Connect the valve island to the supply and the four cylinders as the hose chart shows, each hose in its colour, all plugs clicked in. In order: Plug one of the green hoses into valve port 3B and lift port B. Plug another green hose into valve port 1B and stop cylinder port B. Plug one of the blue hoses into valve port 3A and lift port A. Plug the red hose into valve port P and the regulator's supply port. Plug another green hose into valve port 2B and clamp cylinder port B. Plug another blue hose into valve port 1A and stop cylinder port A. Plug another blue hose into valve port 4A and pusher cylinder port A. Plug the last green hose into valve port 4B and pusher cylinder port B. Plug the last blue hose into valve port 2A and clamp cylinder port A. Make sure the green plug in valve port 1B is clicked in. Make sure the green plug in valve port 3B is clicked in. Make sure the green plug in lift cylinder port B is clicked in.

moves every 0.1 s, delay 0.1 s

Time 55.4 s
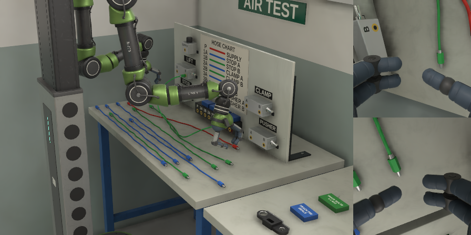C521 R553717728534594500585469544024t500479629i512520631m488520631e463658730 L468704891544587520416548476023t500520629i512480631m488480631e397659825

L494519509502479505500
L495521508501479506500
L497523506500482507500
L498522504499486506500
L499518502498492505500
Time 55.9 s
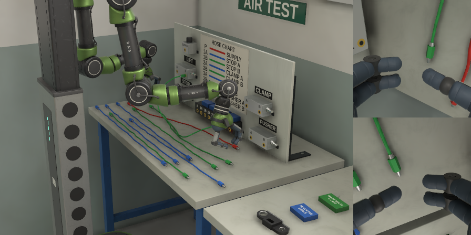C521 R553717728534594500585469544024t500479629i512520631m488520631e463658730 L466713895529590531422541453023t500520629i512480631m488480631e399659828

L499513501
hold
hold
hold
hold
R496509501500495505500 L499509500496501504500
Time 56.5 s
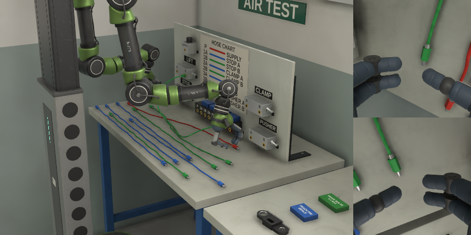C521 R553717728534594500585469544024t500479629i512520631m488520631e463658730 L466716895526592531423539450023t500520629i512480631m488480631e401659829

R493518502499490510500 L499519501493503508500
R491526503498486513500 L500526502492504510500
R492527503498486513500 L501527503492504510500
R493528502498490510500 L500527502492503510500
R494527501499494506500 L500527501492502509500
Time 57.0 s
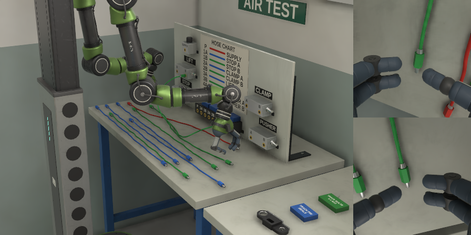C521 R550726729520598502580482557024t500479629i512520631m488520631e468657731 L466726896516596521417525450023t500520629i512480631m488480631e409658836

R496523500 L499523500494501507500
R498518500500499501500 L499518500496500504500
R499513500 L499513500
R499509500 L499509500
L499505500
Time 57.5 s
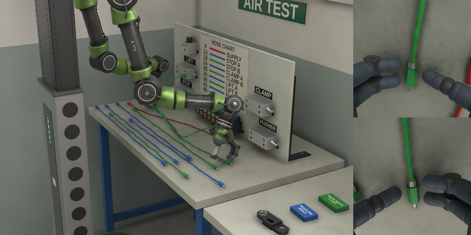C521 R549735729516599502579486560024t500479629i512520631m488520631e471657731 L466735896508599514415514450023t500520629i512480631m488480631e414657841

hold
Rt500499501 Lt500501501
R500501500 Lt500502502
Rt500498502
Rt500502502i500496500m500496500 Lt500498502i500505500m500505500
R500502500t500503501i500495500m500495500 Lt500496501
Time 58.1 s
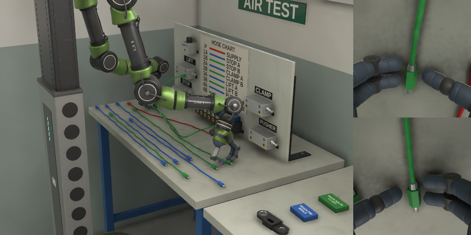C521 R549735729516599502579486560023t500480628i512520631m488520631e471657731 L466735896508599513415514450022t500520629i512480631m488480631e414657841

Rt500504501i500495500m500495500 Li500505500m500506500
R500502500t500504501i500495500m500495500 Lt500496501i500506500m500506500
Rt500503501i500495500m500495500 Lt500496501i500505500m500506500
Rt500503501i500495500m500495500 Lt500496501i500506500m500506500
Rt500498501i500495500m500501500 Lt500501500i500506499m500500499
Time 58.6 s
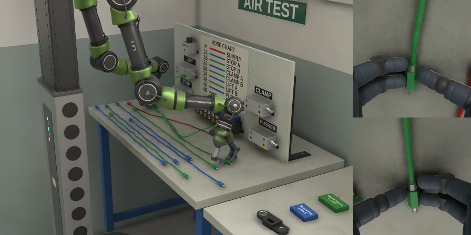C521 R549735729516599502579486560009t500486628i512512631m488513631e471657731 L466735896508599514415514450008t500513629i512488631m488487632e414657841

Ri500495500m500501500 Lt500499500i500501499m500502499
Rt500503499i500497498m500496498 L499502499t500496498i500503498m500505497
hold
Rt500504499m500495498
hold
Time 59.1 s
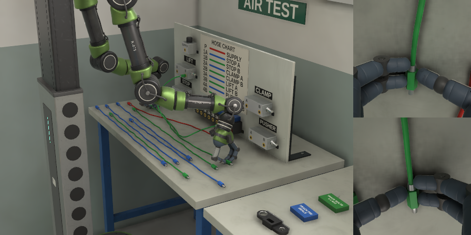C521 R549735729516599502579486560008t500487628i512510630m488513631e471657731 L466735896508599514415514450007t500513629i512489631m488488631e414657841

hold
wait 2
R499498500 L499499499
R499496500 L499496499
R499496500
hold
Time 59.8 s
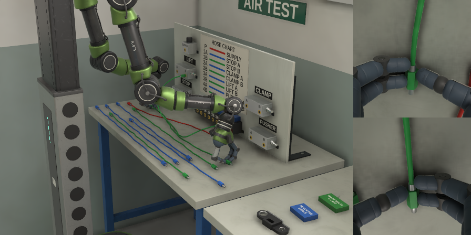C521 R549735729516599502579486560008t500487629i512511630m488512631e471657731 L466735896508599514415514450007t500513629i512489631m488488631e414657841

hold
hold
R499493499 L499493500501500499500
R498487499 L498488499502500498500
R491482496 L491483495504500496500
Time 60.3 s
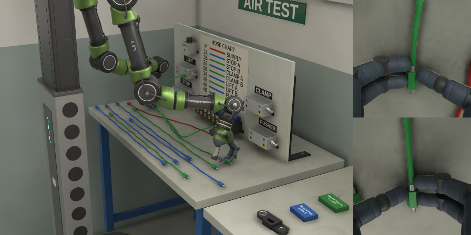C521 R549733729516599502579486560008t500487629i512511630m488512630e470657731 L466733896509599514415515450007t500513629i512489631m488488631e413657840

R481479493 L482481489505501494500
R468473490500500497500 L471476483506503493500
R459466490501499493500 L464472479505505492500
R454462493502495492500 L463471479503510492500
R454461497502489493500 L467473481500515493500
